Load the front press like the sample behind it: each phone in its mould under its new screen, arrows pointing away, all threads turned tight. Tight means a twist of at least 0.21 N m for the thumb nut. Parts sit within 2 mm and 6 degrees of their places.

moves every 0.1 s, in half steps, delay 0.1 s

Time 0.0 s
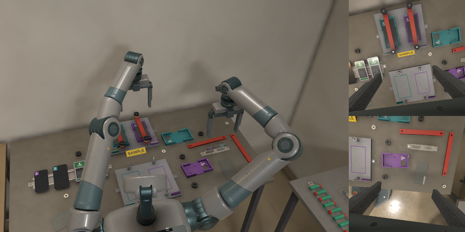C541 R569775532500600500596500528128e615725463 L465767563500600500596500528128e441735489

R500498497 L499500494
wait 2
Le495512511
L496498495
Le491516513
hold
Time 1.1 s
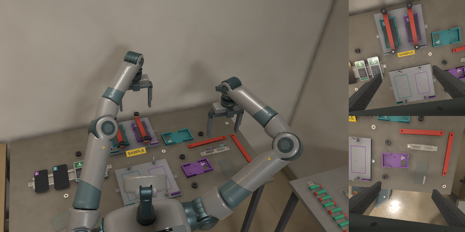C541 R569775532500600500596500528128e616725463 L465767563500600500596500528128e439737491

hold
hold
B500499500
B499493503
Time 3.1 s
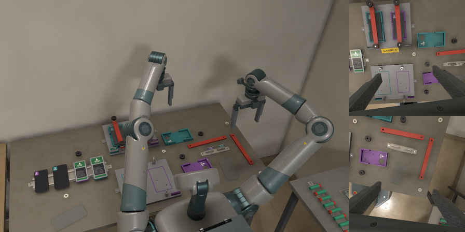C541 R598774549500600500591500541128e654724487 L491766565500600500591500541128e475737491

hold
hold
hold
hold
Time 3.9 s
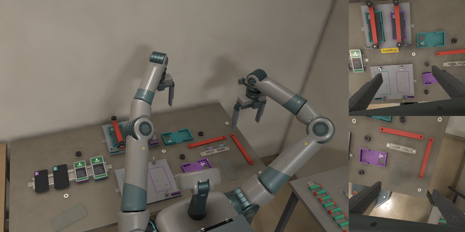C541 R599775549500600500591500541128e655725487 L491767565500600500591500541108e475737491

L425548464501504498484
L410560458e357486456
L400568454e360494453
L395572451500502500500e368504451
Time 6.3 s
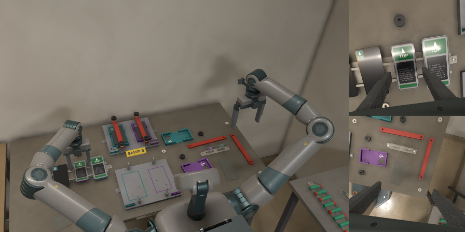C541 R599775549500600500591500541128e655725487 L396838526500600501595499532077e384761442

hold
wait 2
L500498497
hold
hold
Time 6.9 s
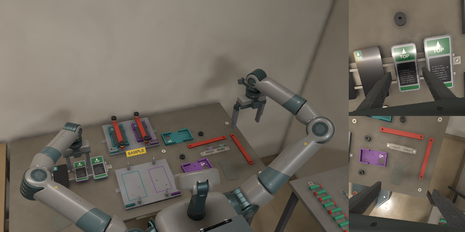C541 R599775549500600500591500541128e655725487 L396840526500600500595500532077e383762442

hold
L500496497
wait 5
R505500496
R512502496500500503500
R519504494
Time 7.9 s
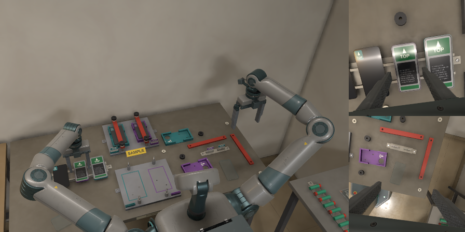C541 R599775549500600500591500541128e655725487 L396840526500600501595500532077e383762441

R526506494499500504500e520516492 L502498497
R532510493499500504500e524520490
R537514492500500507500e531526487
R541518490500500507500e536534487
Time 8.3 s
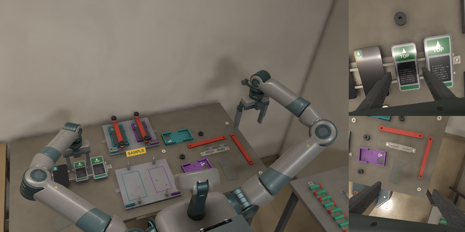C541 R603776549498600500591502541128e659728486 L396840526500600501595500532077e383762441

R545522488499500509500e542542486
R546526486498498510500e544548487
R548532487498498510500e546554486
R546538486498496513500e548560487
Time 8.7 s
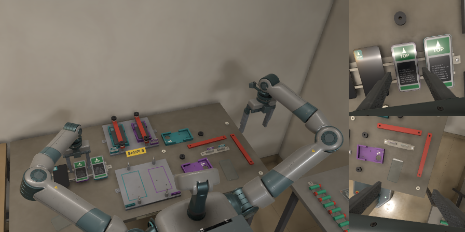C541 R610780547493600499591507541128e666735483 L396840525500600501595500532077e383762441

R544544487498494513500e549568490
R539550486497492515500e548574495
R534556487497490515500e546582501
R527562490497488515500e544586504
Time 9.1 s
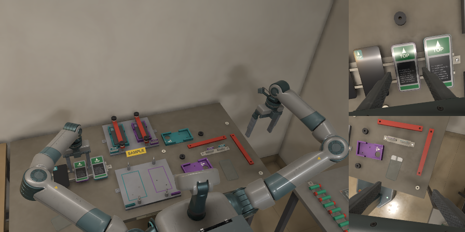C541 R617787545484599497589515543128e675746481 L396840525500600501595500532077e383762441

R519566491497484515500
R509568491497482515500
R497568493498478516500e528600527
R485568497498476516500e520598534
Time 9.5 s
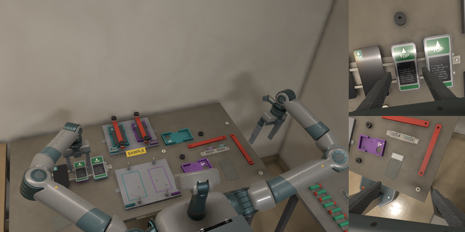C541 R621798544476597494583524550128e682761481 L396840525500600501595500532077e383762441

R474568499498472516500e513602544
R463568501500470514500e505600552
R452564503501468513500e495598563
R442558503502464511500e486594571
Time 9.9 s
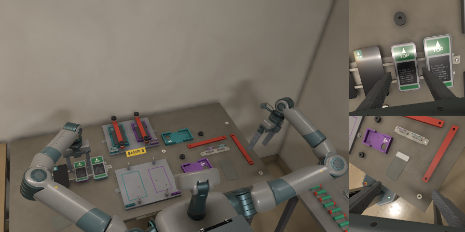C541 R618809544468594489572532561128e685778487 L396840526500600501595500532077e383762441

R433552504503462510500e477586577
R425544506506460509500e468578583
R421538505507458507500e461570587
R416530504508456506500e452558589 Le502498504
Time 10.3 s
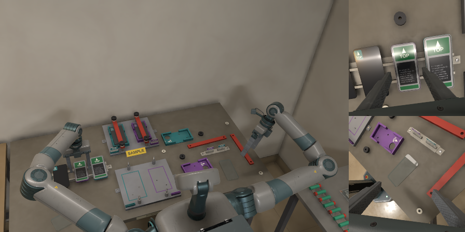C541 R608819545465592483555535576128e682792498 L396840526500600500595500532077e383762441

R412524504509456504500e448546591
R408516502510454502500e440532592
R406510502513452499500e433520595
R411504501514454498500e433508588
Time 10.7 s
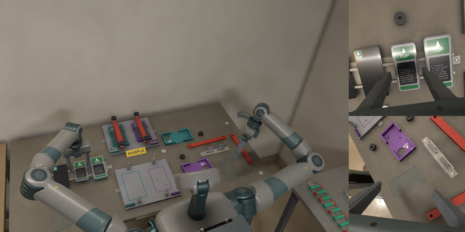C541 R594824546467592479534532588128e674800512 L396840526500600500595500532077e383762441

R416498497517456497500e430498583
R420492495518458495500e431488576 L500498497
R425488496517460493500e429480573
R430488495517460493500e429472565 Le502498504
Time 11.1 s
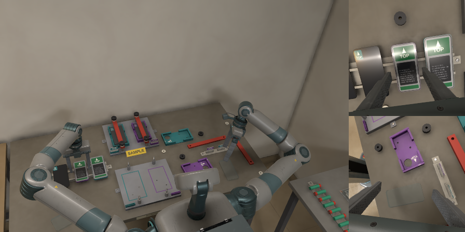C541 R579824547474594479510524597128e663801526 L396840526500600500595500532077e383762441

R436486494517462490500e431466559
R441486493517464490500e433464553
R447482492517468490500e435460547
R453482494517470490500e440460541
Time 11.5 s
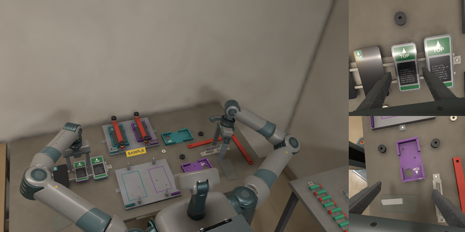C541 R568822546484597484489515598128e652795536 L396840526500600500595500532077e383761441

R459482493517474490500e444458534
R465482495515476489500e450458529
R469484495514478490500e451460524
R475486494511482491500e456466521
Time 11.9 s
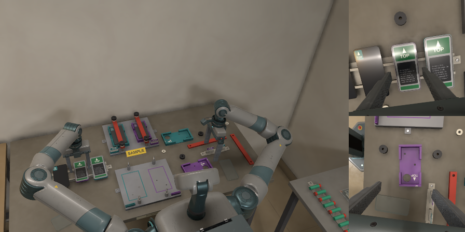C541 R561820545492599491474506596128e642788542 L396840526500600500595500532077e383761441

R479486495510484492500e464472516
R483488496510488492500e472474512
R488490496509490494500e477476508
R490492498505492496500
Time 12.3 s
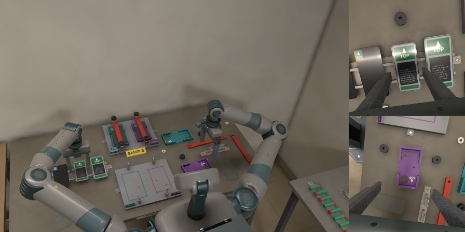C541 R557818545498600497465502593128e636783545 L396840525500600500595500532077e383761441

R494494498504494498500
hold
hold
hold
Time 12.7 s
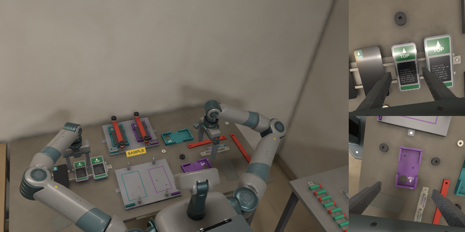C541 R556817545500600500461500592128e634781546 L396840525500600501595500532077e383761441

hold
hold
R501496496
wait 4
L502514501
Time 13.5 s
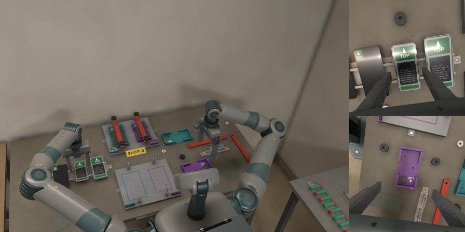C541 R556817544500600500461500592128e634780546 L396840525500600501595500532077e383761441

L502528501
L502534501
L501530498
L501518498
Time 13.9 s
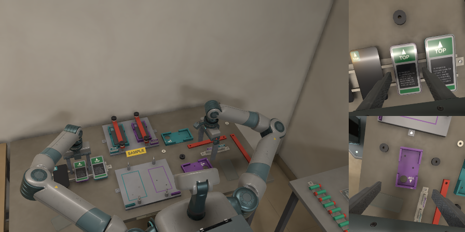C541 R556817544500600500461500592128e634780546 L396844526500600500595500532077e383763442

L501508498500500500500
hold
hold
L501498498
hold
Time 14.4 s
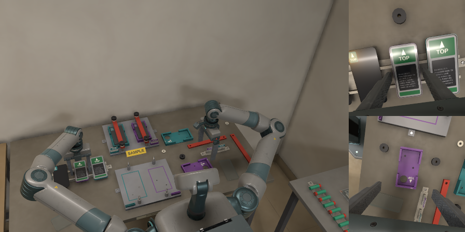C541 R556817544500600500461500592128e634780546 L396846526500600500595500532077e382764442

R501508498500500500470e504498498
R501528498e512498494
R501554498e515508493
R501584498e518528495
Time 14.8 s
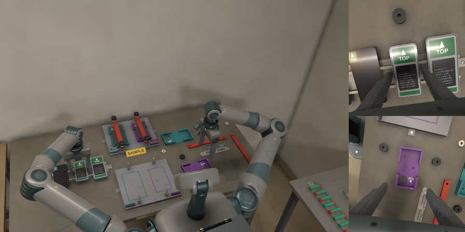C541 R556819544500600500461500592098e635780545 L396846526500600500595500532077e382764442

R501600498
R501604498
R502588497
R501566496
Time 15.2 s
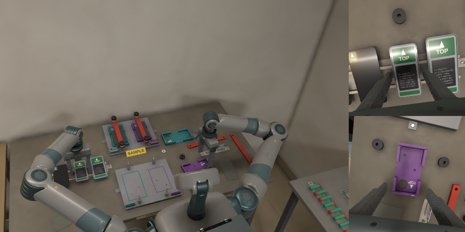C541 R556835545500600500461500592098e638785545 L396846526500600500595500532077e382764442

R500542497
hold
R501508498
R501500498
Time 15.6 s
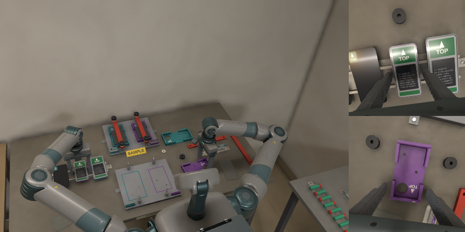C541 R556843544500600500461500592098e639790545 L396846526500600500595500532077e382764442

hold
hold
R500512500
R500526500
R500534500
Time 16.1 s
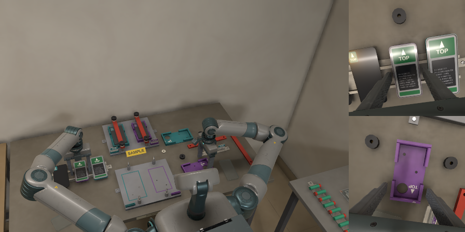C541 R556844544500600500461500592098e639791544 L396846526500600500595500532077e382764442

R501530498
hold
hold
hold
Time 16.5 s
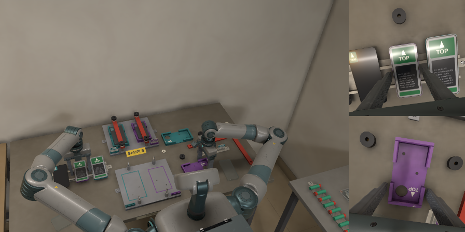C541 R556848545500600500461500592098e639793544 L396846526500600500595500532077e382764442

hold
R500500497500502500460
R500500497500502500460
R501498498500500500460
R501498498500500500490
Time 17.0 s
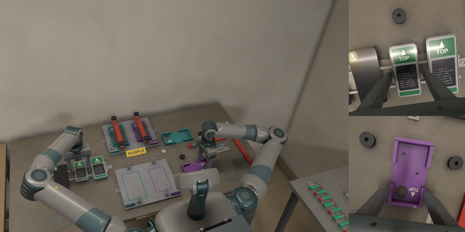C541 R556848544500600500462500592082e639793544 L396846526500600500595500532077e382764442

R501496498500498500490
R497482498500492500490
R491466496500484500500
R470452491500468500500
R447446485500452500500
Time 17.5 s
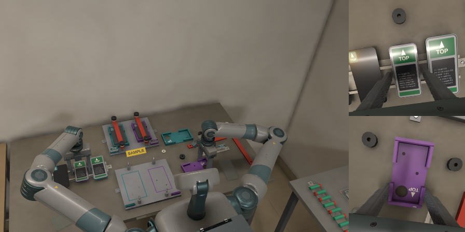C541 R555846544500600500458500591082e639792545 L396846526500600500595500532077e382764442

R417446478500438500500e410466541
R398450472500430500500
R381456468500426500500
R373462465500424503500
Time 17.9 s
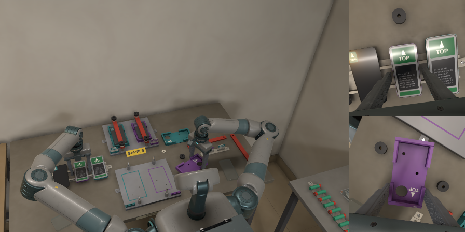C541 R544838542501600500432501573082e626787551 L396846526500600500595500532077e382764442

R370470462500422503500e359478533
R370478462500422503500e363462521
R372486463499422502500e366464513
R373492465499422502500e365478508
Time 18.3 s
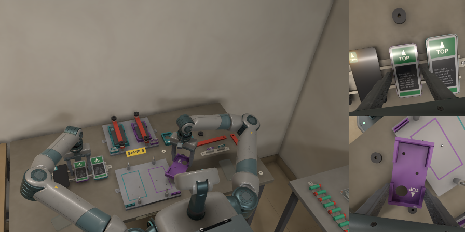C541 R523833536501600500407501536082e602783557 L396846526500600500595500532077e382764442

R379502466499422502500e370500504
R389514470500424503500e380518501
R414528476500432503500e410526500
R441538483500444503500
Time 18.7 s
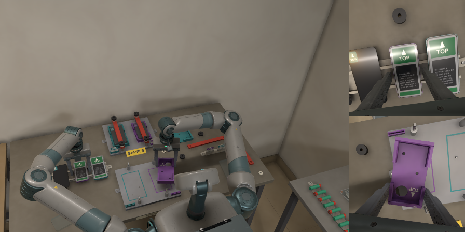C541 R502833531501600500400501492082e580780557 L396846526500600500595500532077e382764442

R469542488500464503500
R489538495
R500524497
R501512498
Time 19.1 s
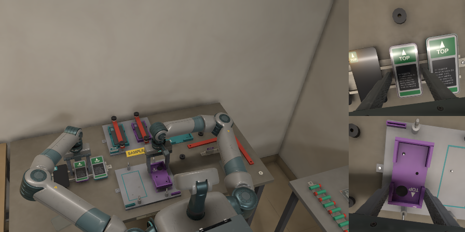C541 R494840528500600500405500468082e573785557 L396846526500600500595500532077e382764442

hold
hold
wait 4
R504496501
hold
